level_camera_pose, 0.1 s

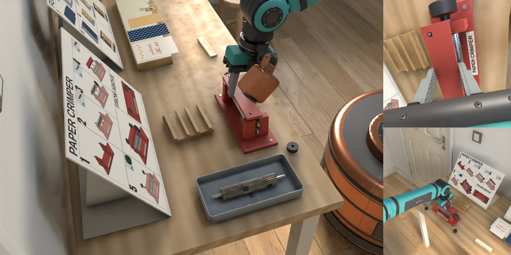R 73 668 763, -21 98 -6, 93 22 28, 40. Camera 765, -5 72 69, 100 7 0
R518667441479598494593522528040

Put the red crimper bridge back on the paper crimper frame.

R518664440480598494594521528028
